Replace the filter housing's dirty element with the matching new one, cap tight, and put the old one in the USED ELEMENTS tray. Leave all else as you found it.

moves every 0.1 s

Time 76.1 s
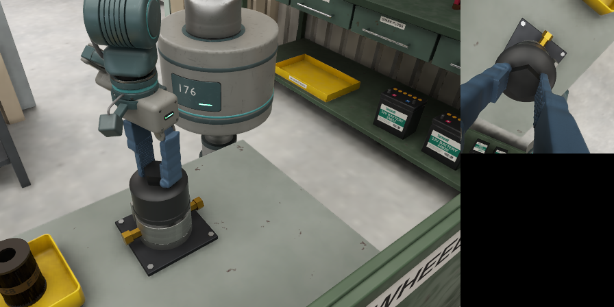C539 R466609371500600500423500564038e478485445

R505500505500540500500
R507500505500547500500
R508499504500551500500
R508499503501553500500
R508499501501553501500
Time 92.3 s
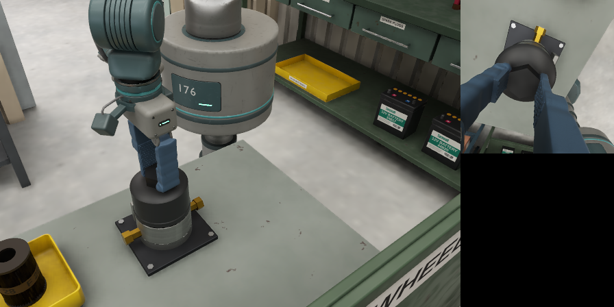C539 R467610372500600501436499577039e479486445

R502500502499515500500
R503499503499524500500
R505499503499532500500
R506499503499540500500
R507499502499547501500
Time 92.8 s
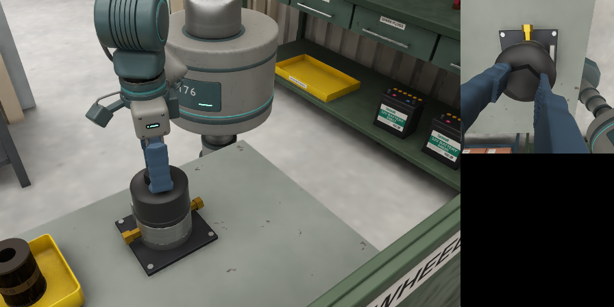C539 R469610373500600500470500596038e479485445

R508499501500550501500
R508499499500551501500
R507499498500551501500
R506499497500551502500
R505499496501551502500
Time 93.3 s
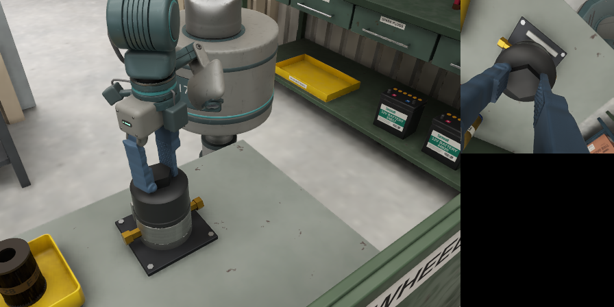C539 R473611372501600499565500576038e481485445

R504499495501551502500
R503499494501551502500
R501500494501551501500
R500500494502551501500
R499500494502552501500
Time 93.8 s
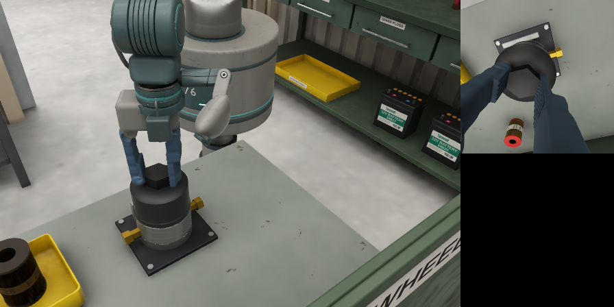C539 R475611368501600498600499493038e482487443

R497500494502552501500
R496500495502551501500
R495500496503551500500
R494500497503551500500
R493500499503551500500
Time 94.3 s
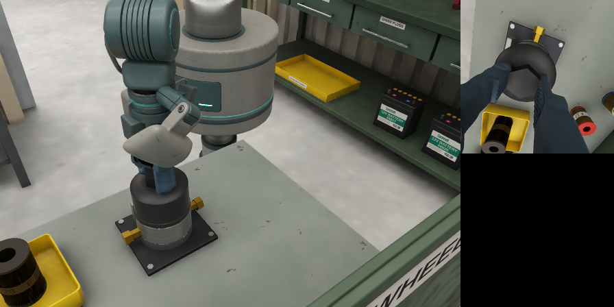C539 R473611364500600498554498416039e481489441

R492500500502552499500
R492500501502552499500
R492500503502552499500
R493500504502552499500
R493500506502551498500
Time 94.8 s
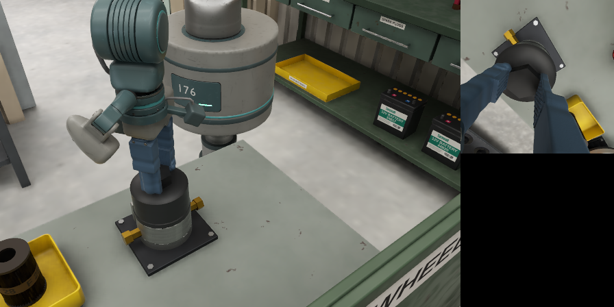C539 R469611364499600498473498404038e479489441

R494500507502551498500
R495500508501551498500
R497500508501546498500
R498500507501538498500
R500500506501529498500
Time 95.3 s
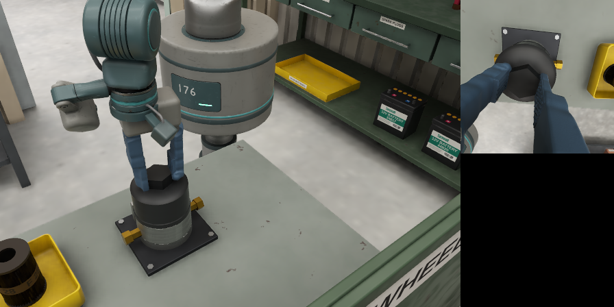C539 R465611367498600499406498465038e478488442

R500499505500521498500
R501499503500512498500
hold
hold
R501499501500499498522
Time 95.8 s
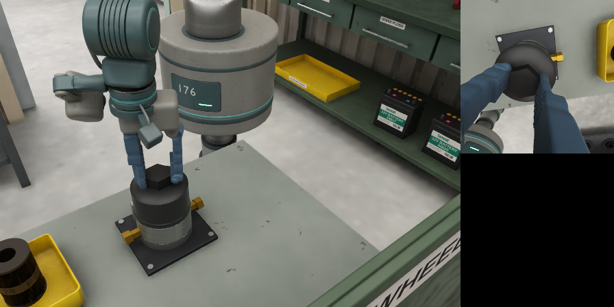C539 R465611368498600500401498484038e478488442

hold
hold
hold
hold
R498498500500498499500
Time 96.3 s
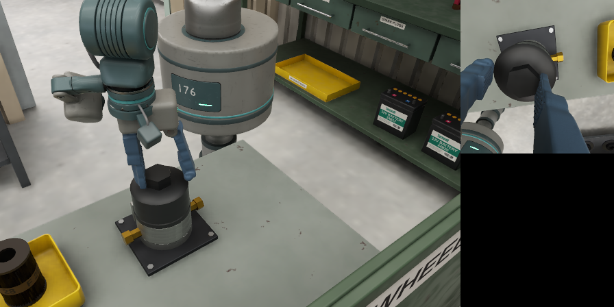C539 R465611368500600500401500484061e478488442

R496497499500496499500
R495496497500489500500
R496497496500481500500
R500498493499470500500
R503498492499461499500
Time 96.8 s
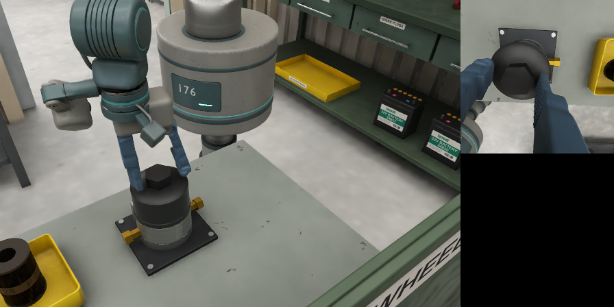C539 R464610365500600500409500458061e477489441

R507498492500455500500
R509498493500452500500
R511499494499450499500
R511499496499450499500
R511499499499450500500
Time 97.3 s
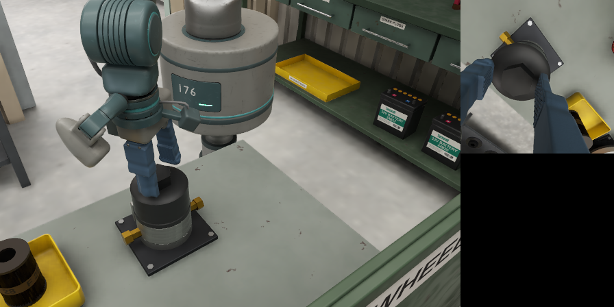C539 R468610361500600500474500404061e479491439

R512498501499450500500
R511498503500452499500
R509498504500457499500
R506499506500466499500
R503500507500475500490
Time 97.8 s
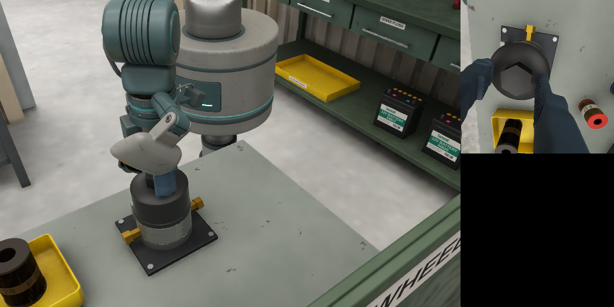C539 R474610362500600500547500412061e482490440

R500502508500485500500
R498503507500492500460
R497502505500497499460
R498501504500500499460
R499501501500501500490
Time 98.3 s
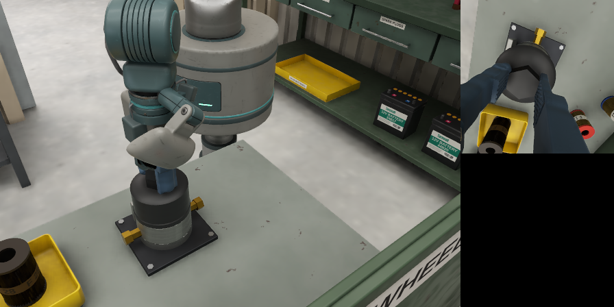C539 R473611365500600500564499423039e481489440

R500501501500501500490
R500501501500500500490
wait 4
R499500500500506500500
R498500500500512500500
R497499500500519500500
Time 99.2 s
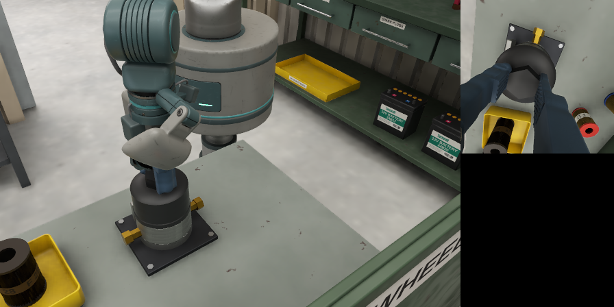C539 R473611365500600499560499420038e481489441

R496499499500524500500
R495499500500527500500
R495499500501528500500
R495499501501526500500
R496499501501522500500
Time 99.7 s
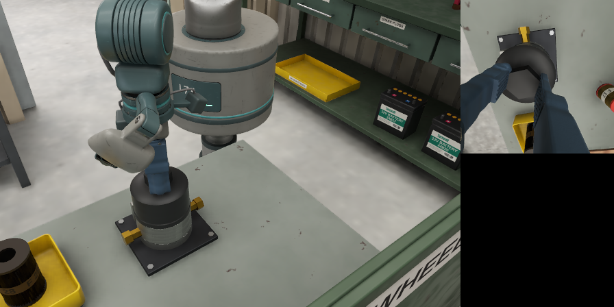C539 R471611364500600499520499402038e480490440

R497499501501517500500
R498499502501512500500
R498499502501507500500
R499499502
hold
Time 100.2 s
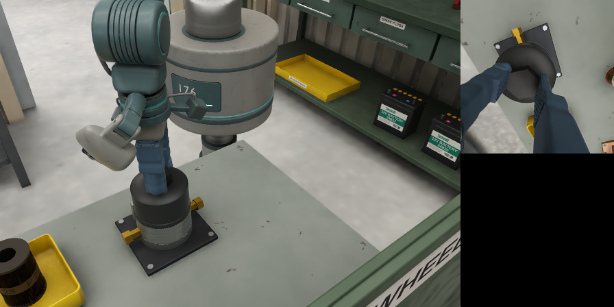C539 R470611364500600499498499400038e480490440

hold
R498499502501507500500
R497499502501514500500
R497499502501517500500
R497499502501517500500
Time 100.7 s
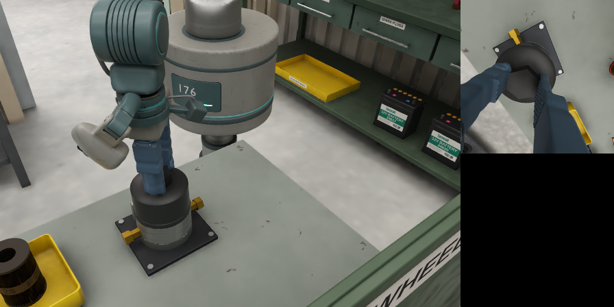C539 R470611363500600499486499401039e479490440

R496499503501522500500
R496500503501524501500
R496500504501520501490
R496500504501514500490
R497500505500510500490
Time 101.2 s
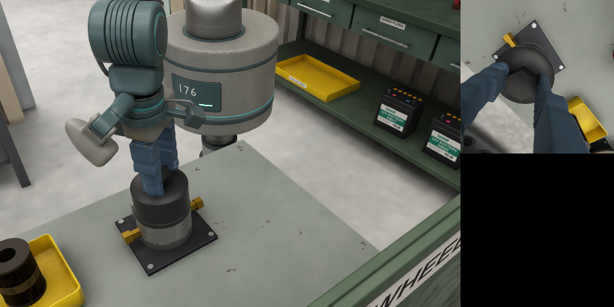C539 R469611363500600499470499405042e479490440

hold
hold
hold
R497500505501508501523
hold
R497500505
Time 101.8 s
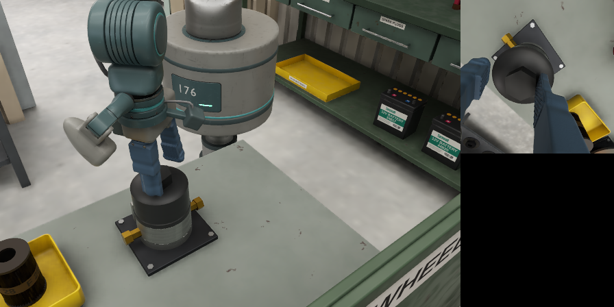C539 R469611363500600499467499406065e479490440

hold
R497495503
R496486500
R496472501
R499459506
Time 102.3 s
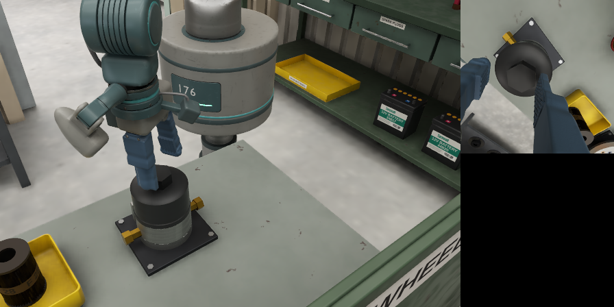C539 R468606363500600500463500407065e479488442

R503457518500501500518
R505460533
R505468538500500500526
R504476534
R502485522
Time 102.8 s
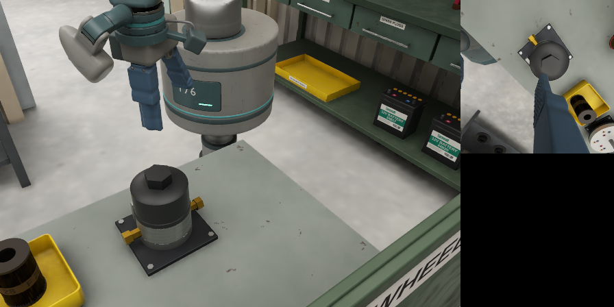C539 R470589376500600499463499407090e481474459

R501493510
hold
R500500501
hold
hold
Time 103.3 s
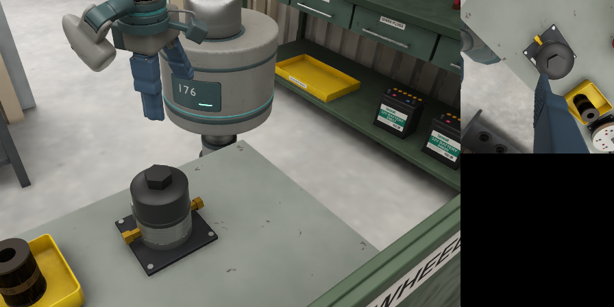C539 R470586379500600500463500407090e482473461

hold
R500499502
hold
hold
hold
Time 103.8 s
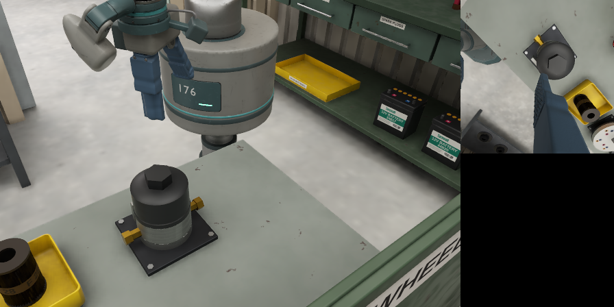C539 R470586380500600500463500407090e482473461

hold
hold
hold
hold
hold
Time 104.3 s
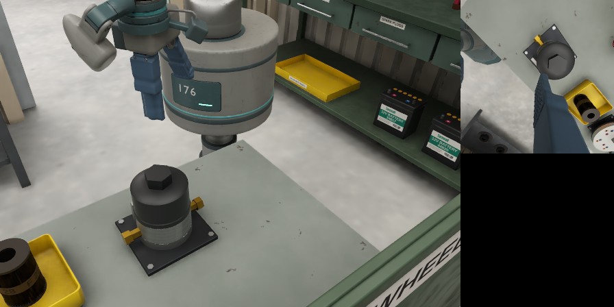C539 R470586380500600500463500407090e482473461

done
